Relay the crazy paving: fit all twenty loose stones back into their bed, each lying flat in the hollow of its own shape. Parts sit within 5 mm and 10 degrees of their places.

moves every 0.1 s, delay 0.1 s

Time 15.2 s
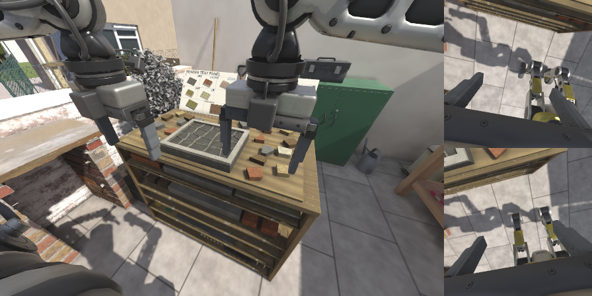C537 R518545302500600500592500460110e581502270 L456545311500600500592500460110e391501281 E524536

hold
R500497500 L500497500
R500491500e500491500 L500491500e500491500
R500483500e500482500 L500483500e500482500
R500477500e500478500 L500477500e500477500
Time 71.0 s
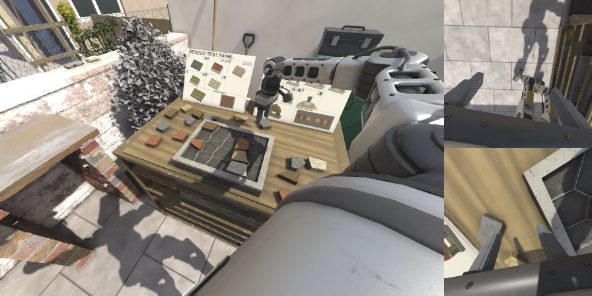C547 R547601389500600500431500428061e584530329 L378537227500600500555500584110e392514164 E463547

R516507531501530500500
R512505523501522500500
R507503515501514500500
R504501508501507499500
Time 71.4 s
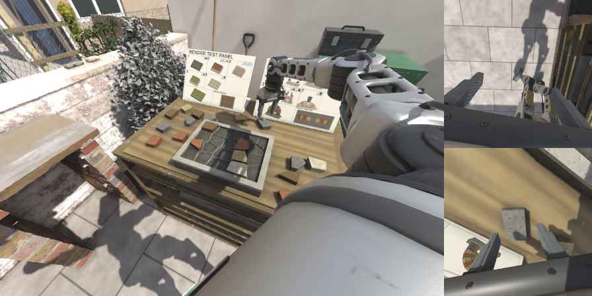C547 R554604403500600499406499465061e573533335 L378537227500600500555500584110e392514164 E463547

hold
R500500500500500500500
hold
hold
hold
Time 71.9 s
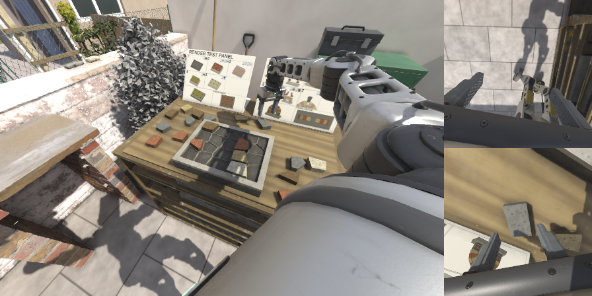C547 R555604405500600500404500471061e570534336 L378537227500600500555500584110e392514164 E463547

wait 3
R499509501
R499519500
R499524500
R500525500
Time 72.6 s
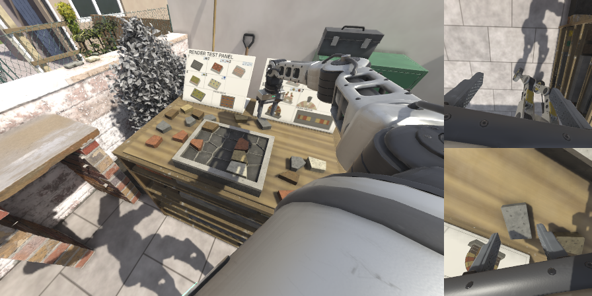C547 R555608405500600500404500471061e569536336 L378537227500600500555500584110e392514164 E463547

R500520500
R500513500
R500507500
R500502500500500500460
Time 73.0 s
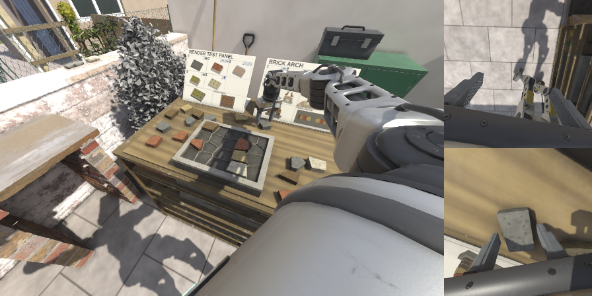C547 R555617405500600500404500471061e565541337 L378537227500600500555500584110e392514164 E463547

R500500501500500500460
R500500501500500500460
R500500500500500500490
R500499499500500500490
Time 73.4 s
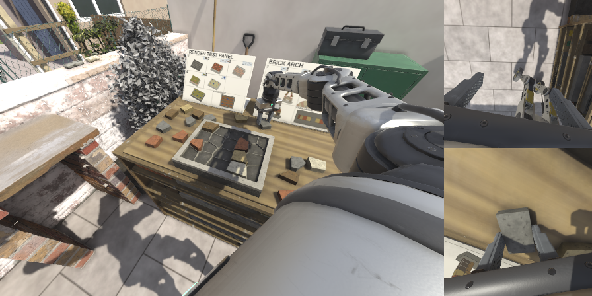C547 R555618405500600500404500471045e565541337 L378537227500600500555500584110e392514164 E463547

R499493498500500500490
R497485496500499500500
R490476488500495500500
R482469478500491500500
